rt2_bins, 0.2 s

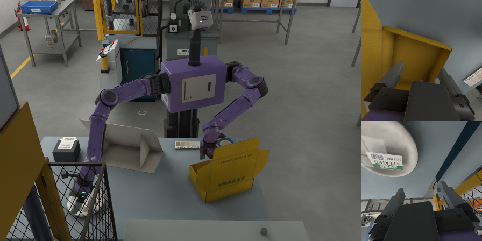R 467 -741 943, -1 -50 -86, 100 -2 0, 94. L 457 -80 960, -1 0 -100, -99 -12 1, 94. Base. Camera 1531 -659 2047, -77 30 -56, 36 93 1

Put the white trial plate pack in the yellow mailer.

0 127 127 128 128 128 128 0 128 127 128 128 128 128 1 128 128 112
